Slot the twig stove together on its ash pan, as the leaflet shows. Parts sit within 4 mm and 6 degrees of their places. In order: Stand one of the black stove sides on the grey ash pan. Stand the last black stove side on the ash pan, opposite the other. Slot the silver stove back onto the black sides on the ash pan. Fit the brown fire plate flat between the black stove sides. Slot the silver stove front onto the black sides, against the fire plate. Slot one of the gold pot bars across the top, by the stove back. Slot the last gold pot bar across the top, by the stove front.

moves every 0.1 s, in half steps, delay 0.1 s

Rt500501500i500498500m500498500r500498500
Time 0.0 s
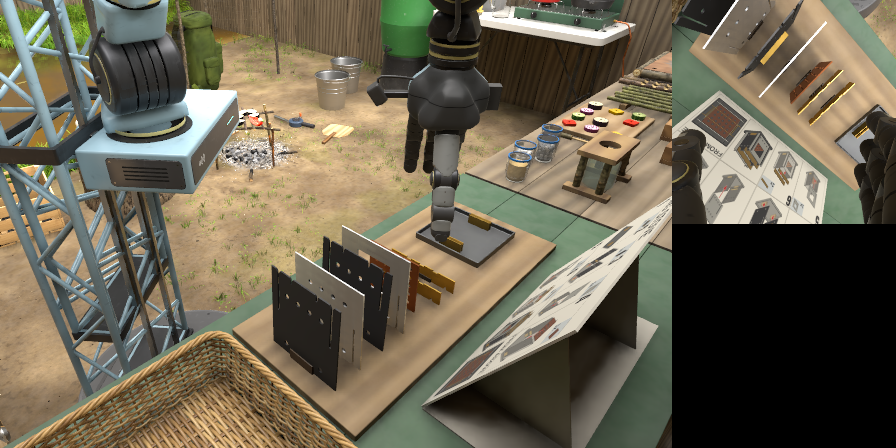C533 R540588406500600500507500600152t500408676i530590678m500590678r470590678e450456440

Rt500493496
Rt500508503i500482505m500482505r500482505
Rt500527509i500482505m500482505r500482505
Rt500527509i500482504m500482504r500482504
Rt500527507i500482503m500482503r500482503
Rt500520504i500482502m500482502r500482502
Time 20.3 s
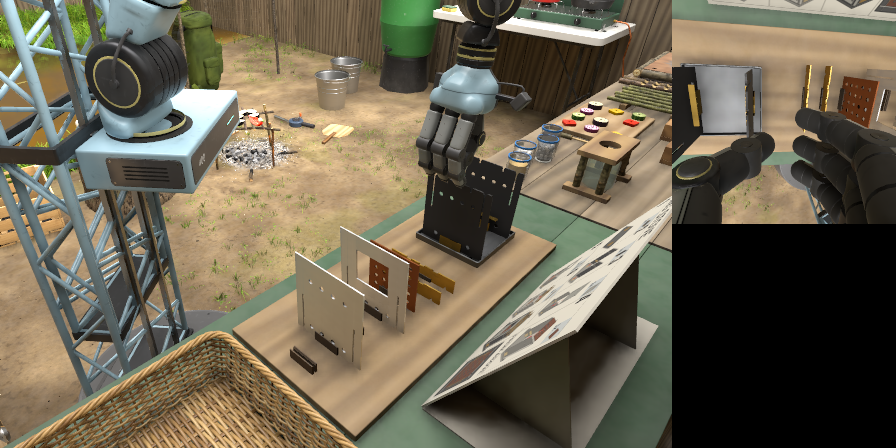C533 R552601443492599491430488429017t500478676i530520678m500519678r470519678e469458462

R414518404
R411514404
R409512405500500500500
R408508406e458490469
R408506406501500502500
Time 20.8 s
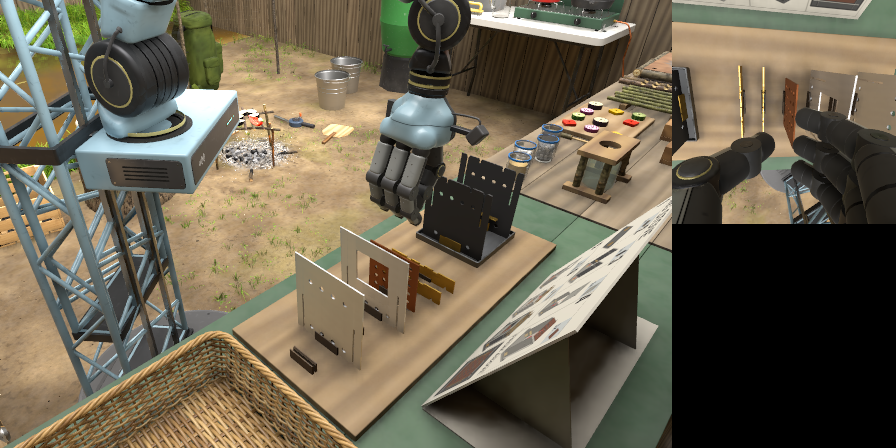C533 R529605418493599491430489429017t500478676i530520678m500519678r470519678e458454455

R408506406
R412506413
R419504418
R432504433
R448502449
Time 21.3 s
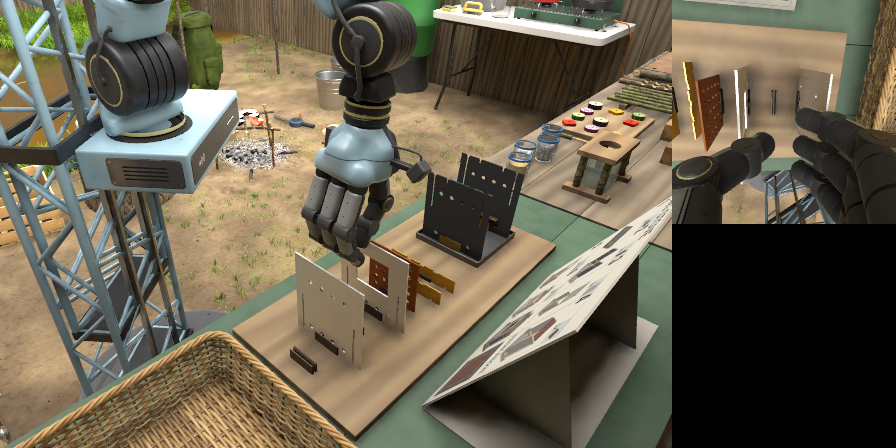C533 R507606395492599492430489429017t500479676i530520678m500519678r470519678e450453449

R473500473
hold
R500500500
hold
R500502500t500502500i500498500m500498500r500499501
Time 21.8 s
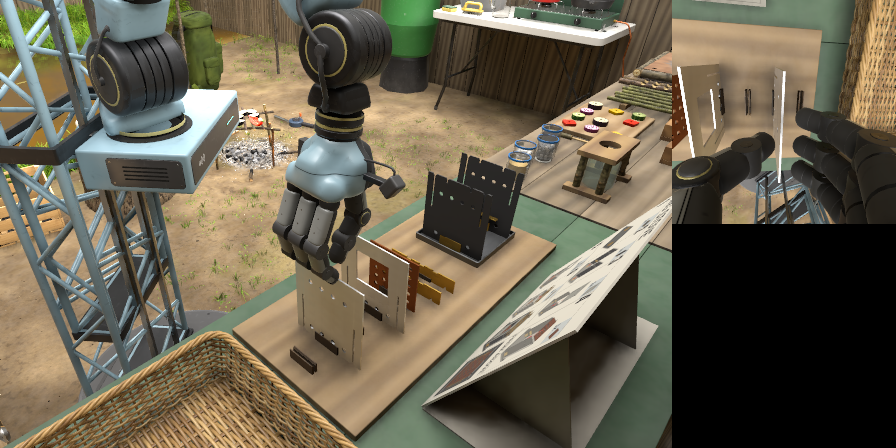C533 R502606391492599492430488429017t500479676i530520678m500519678r470519678e449453448

R500514500t500506500i500495500m500495500r500496501
R503528500
R503536500t500506500i500495500m500495500r500494500
R501536502t500506500i500495500m500495500r500494500
R498532501t500506500i500495500m500495500r500494500
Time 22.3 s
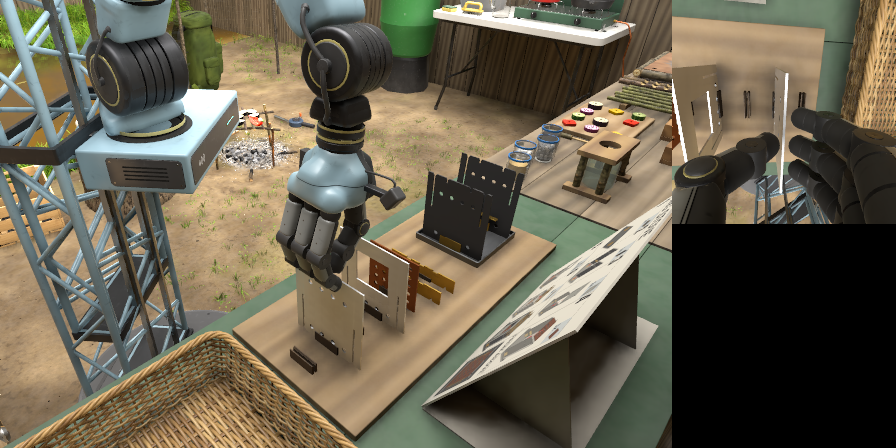C533 R502612390492599492431488429006t500485676i530514678m500514678r470514679e454455445

R497524500499500498500t500506500i500495500m500495500r500494500
R499514498t500501500i500495500m500495500r500495499
Rt500510495i500495498m500495498r500494497
R500504500t500520489i500491495m500490495r500489495
Rt500528484i500487493m500486493r500486493
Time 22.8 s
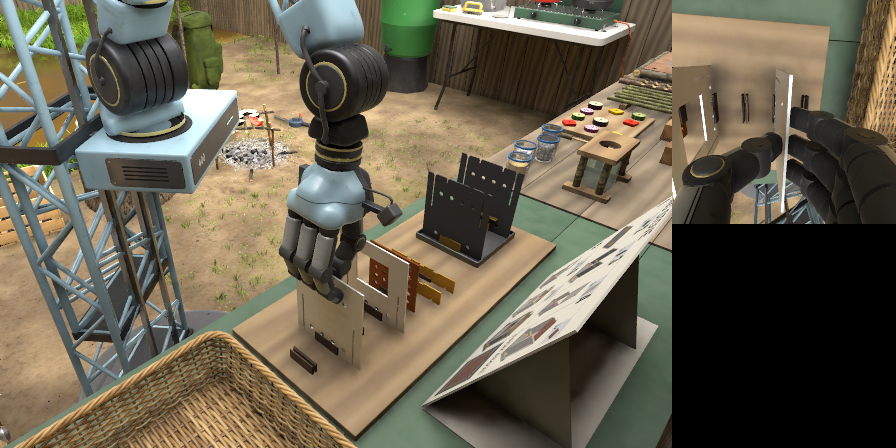C533 R502616390492599491430488429000t500488676i530510678m500509678r470509678e455456444

hold
Ri500486494r500486493
R500496500
R500474500r500486494
R500446500
R504408502e443472537
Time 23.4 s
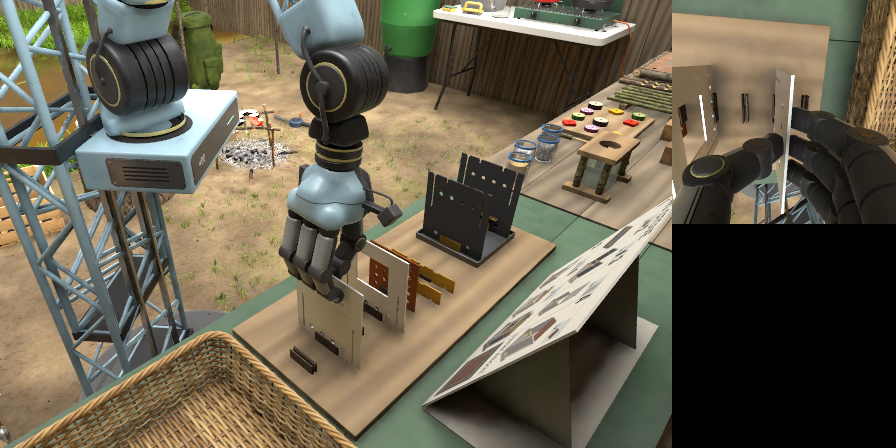C533 R502615390492599492430488429000t500490675i530509678m500509678r470509678e455456444

R511380505500498500500
R527368510500490500500
R548370522500480500500
R570386538498460501500
R583402551498442501500
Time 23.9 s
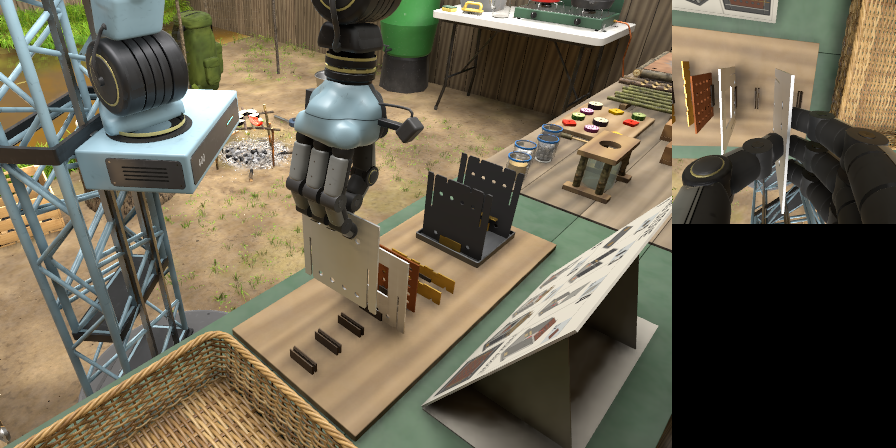C533 R507587393493599490435488424000t500490675i530509678m500509678r470509678e440449457

R594422565496434501500
R601438575496432501500
R605456584496430501500
R603468588497432502500
R603480591498434501500
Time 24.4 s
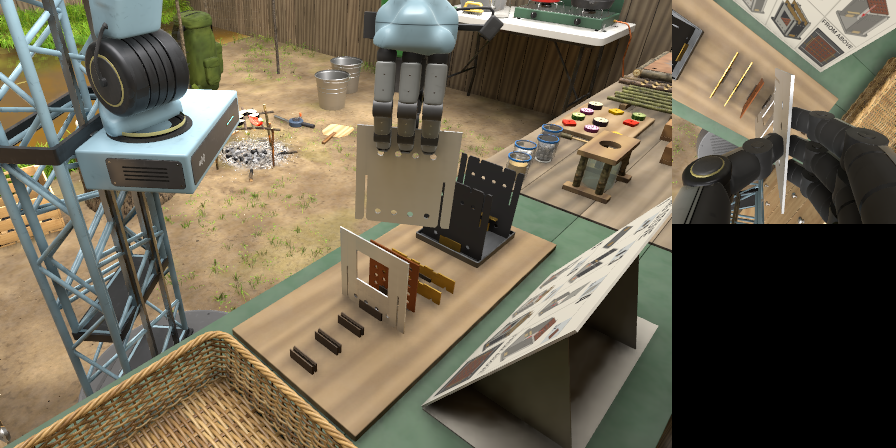C533 R534567412500599484493484402000t500490675i530509678m500509678r470509678e440448464

R602488594501434502500
R601498595504436502500
R599506596504436502500
R599516596504438499500e559522479
R596524596504442499500
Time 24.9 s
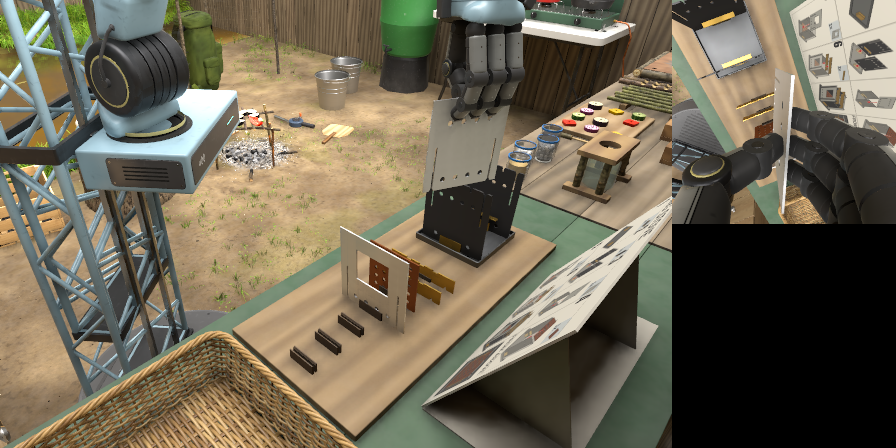C533 R560566437506599487549486414000t500490675i530509678m500509678r470509678e454452461

R590532588502458499500
R582534579502474499500
R562528562
R539518536500498497500
R518508514
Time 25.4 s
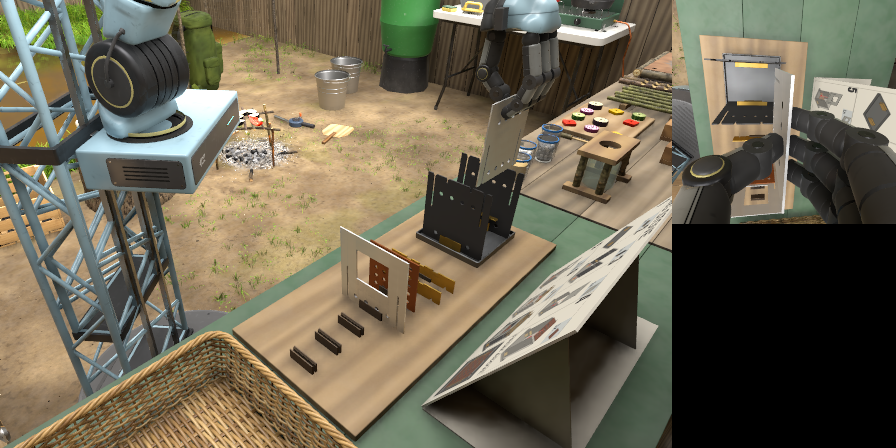C533 R581574457508599490571487431000t500490675i530509678m500509678r470509678e470459460

hold
hold
hold
hold
Rm500485493
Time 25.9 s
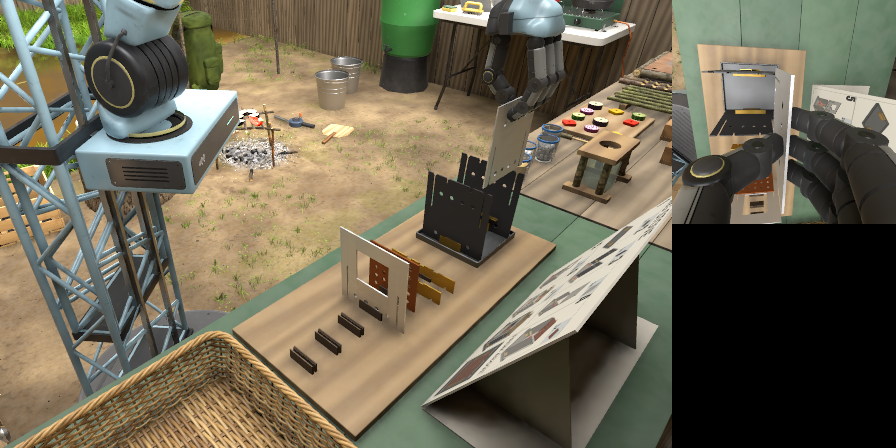C533 R582575458510599490571486430000t500490675i530509678m500509678r470509678e471459460

R499500498502498499500
R499504496
R500510493503498500500
R500516497
R500522500
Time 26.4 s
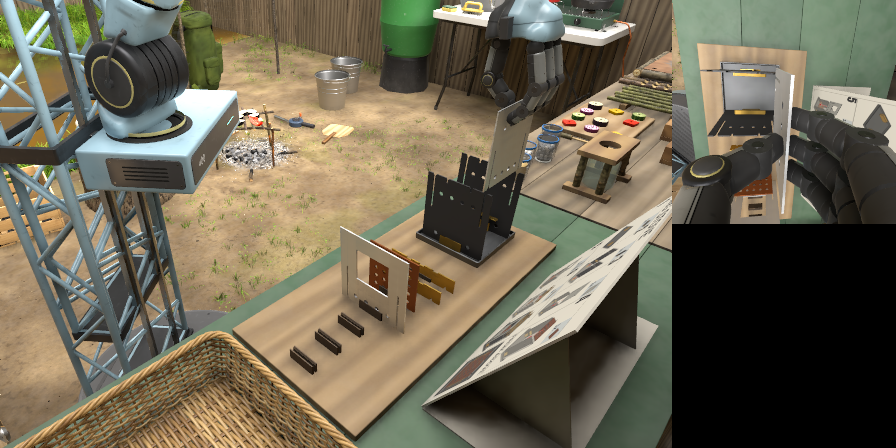C533 R582577457510599492572487431000t500490675i530509678m500509678r470509678e471460459

R498526501
R500536500
R500548500
R500558500
R499560498e526516488
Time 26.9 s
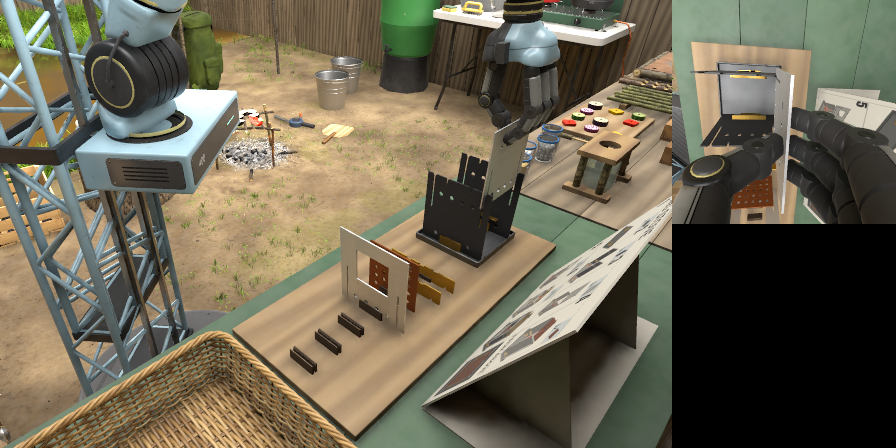C533 R582589457510599492572488431000t500490675i530509678m500509678r470509678e476462458

R497552500e522516489
R498538501e518512494
R498534501e516510498
R500538500e519512496
R500552500e524518495
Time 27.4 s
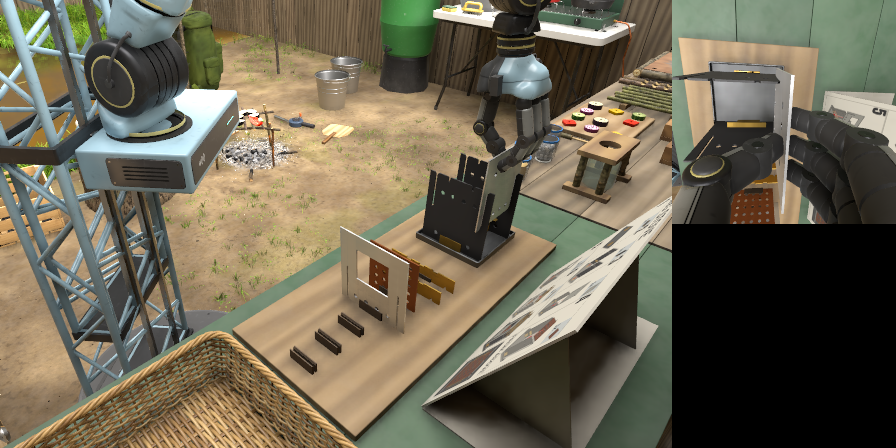C533 R582600457510599492572488431000t500490675i530509678m500509678r470509678e480465456

R498560501e529522496
R498556501e528520497
R497544500e523516498
R499530498e516512498
R500520500e512508499
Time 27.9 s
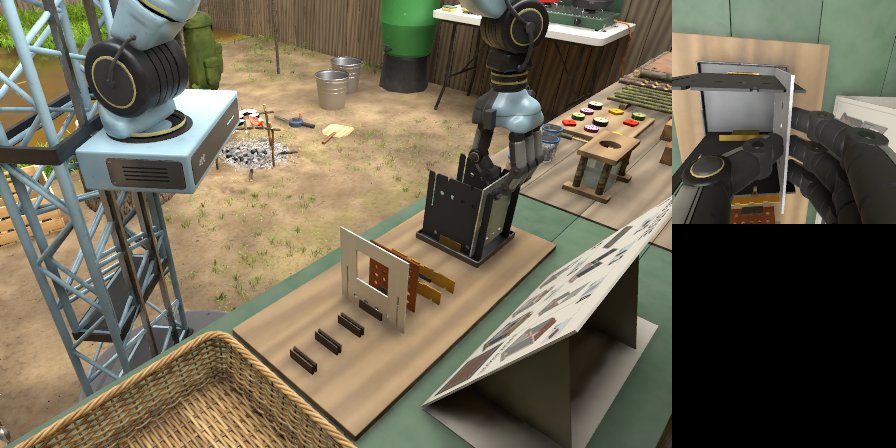C533 R582614457510599492571488431000t500490675i530509678m500509678r470509678e488471455

R498510501e507506500
R498502501e501502502
Re500502500
hold
hold
R499500498t500514494i500493497m500492497r500493497
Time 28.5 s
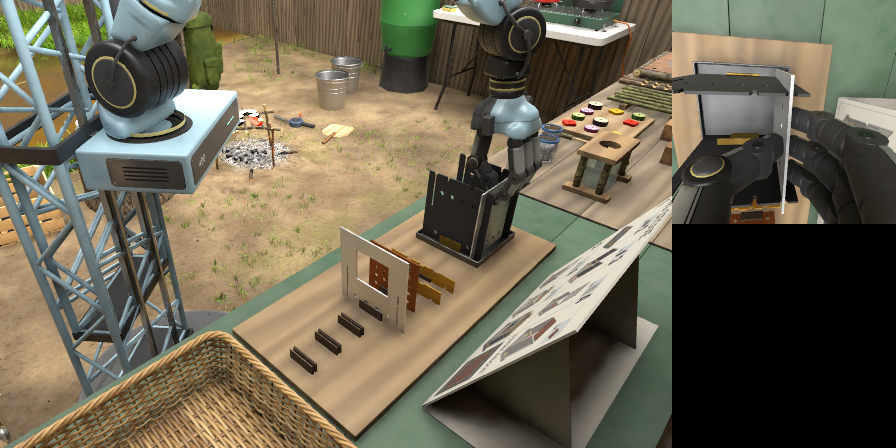C533 R582615457510599492572487431000t500489675i530510678m500509678r470509678e489471455

Rt500499500i500499500m500499500r500499500
Ri500501500m500501500r500501500
hold
Rt500500499i500501500m500501500r500501500
R500500500i500501500m500501500r500501500
R500496500t500495500i500505500m500505500r500505500
R500490500t500490500i500509500m500509500r500509500
R500470500i500507500m500507500
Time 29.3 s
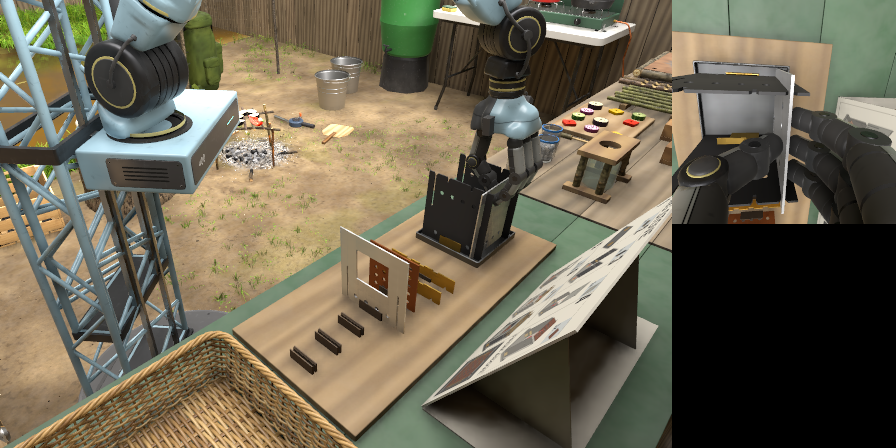C533 R582615457510599492571488431002t500486675i530513678m500512678r470512678e488471455

R497450500498498501500t500495500
R490432493500488503500
R477430482500476507500
R459448460499460513500
R449474446498444518500
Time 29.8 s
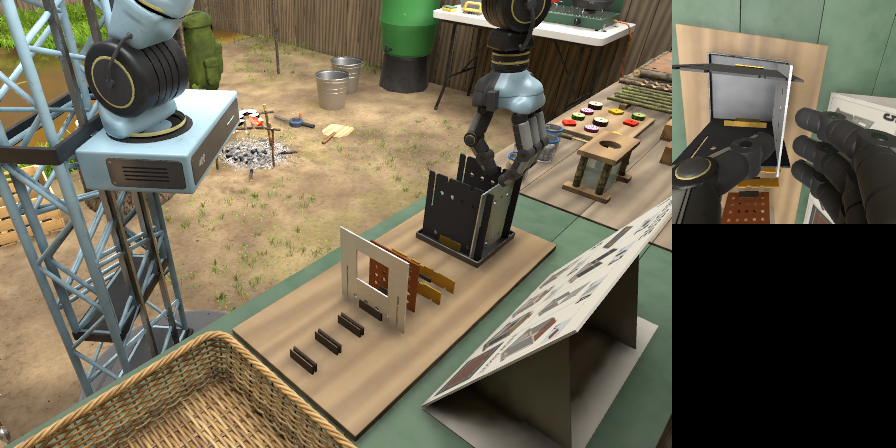C533 R579601454508599492580489440017t500478676i530519678m500519678r470520678e479465453

R443504438496436522500
R440524437498434524500e493510449
R437536444498434524500e498514450
R438538448499434523500
R434540454499434523500
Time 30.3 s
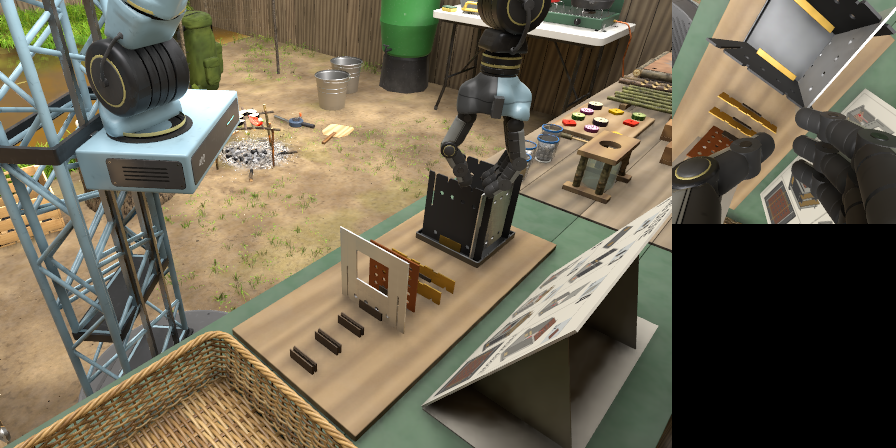C533 R565603440495599491599504488017t500478676i530519678m500519678r470520678e476466443

R432542458499434523500
R431540459499434523500
R430540462501436522500
R427540461501438522500
R426540462500444520500e491506474
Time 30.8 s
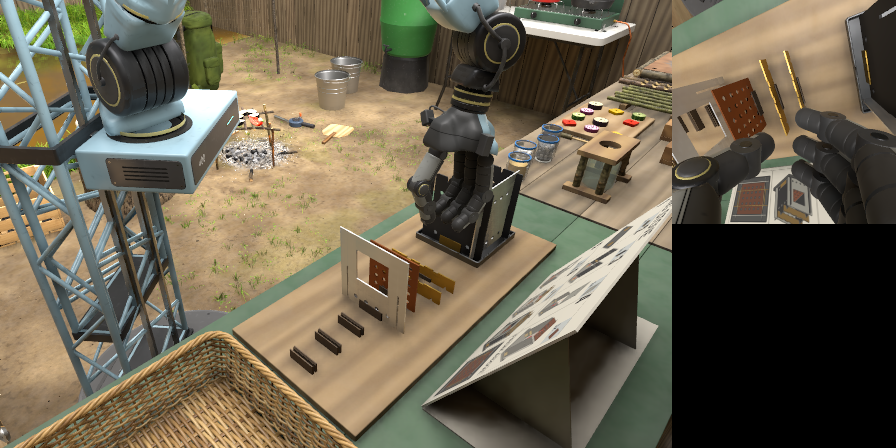C533 R545615428482597483583524550017t500478676i530520678m500519678r470520678e474468434

R439532470499462513500e489502481
R455522478499482506500e489500488
R475510489500494503500
hold
hold
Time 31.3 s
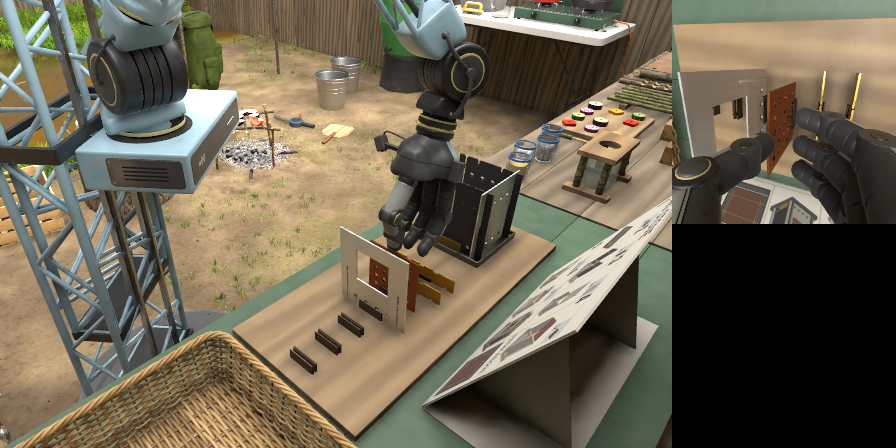C533 R533621422479595478567530568017t500478676i530520678m500519678r470520678e472469431

hold
Rt500487500i500490498m500489498r500489498
Rt500482500i500484494m500484494r500484494
Rt500483501i500484494m500484494r500484494
Rt500490500i500485493m500486493r500486493
